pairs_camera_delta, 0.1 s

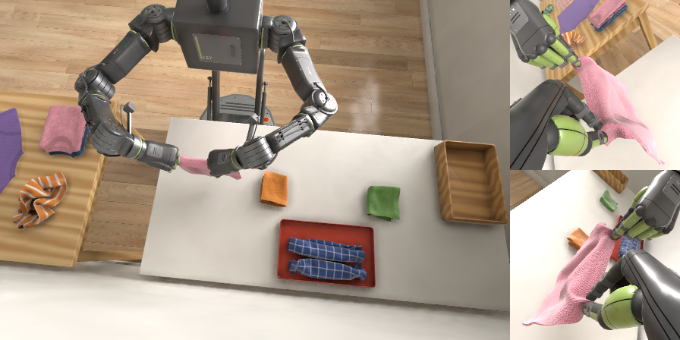R -261 -31 892, 0 27 96, 100 9 -3, 0, tips 15 38 125, 16 54 126, 6 45 63, -10 43 56, -22 42 51. L -97 -13 886, 0 28 96, 100 9 -3, 0, tips 15 -40 126, 16 -56 127, 6 -45 63, -10 -43 56, -22 -42 51. Base. Camera 1125, 0 -29 -96

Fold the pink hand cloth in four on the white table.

R: position x=-2 y=+0 z=+1 rotation rx=+0.0 ry=-0.1 rz=+0.2 thumb thumb_x=+5 thumb_y=+35 thumb_z=-17 index index_x=+7 index_y=-34 index_z=-19 middle middle_x=+0 middle_y=-1 middle_z=+1 ring ring_x=+0 ring_y=+0 ring_z=+0 little little_x=+1 little_y=+0 little_z=+0 | L: position x=+0 y=+1 z=+1 rotation rx=-0.1 ry=+0.2 rz=-0.2 thumb thumb_x=+4 thumb_y=-37 thumb_z=-19 index index_x=+8 index_y=+37 index_z=-20 middle middle_x=+0 middle_y=+0 middle_z=+1 ring ring_x=+0 ring_y=+0 ring_z=+0 little little_x=+1 little_y=+1 little_z=+1 | base forward=+0 left=+0 turn_left=+0.0
